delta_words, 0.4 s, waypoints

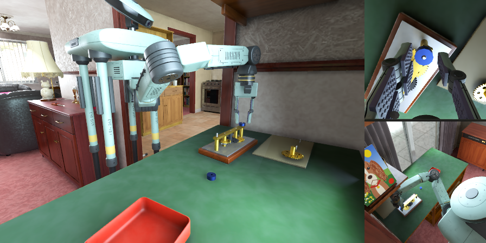R 253 177 720, 0 100 0, 97 0 -24, 34. Base. Camera 1083, 0 25 97, 100 1 0

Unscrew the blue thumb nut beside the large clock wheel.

R left 1 down 11 away 1 tipaway 0 open 1 B500500500
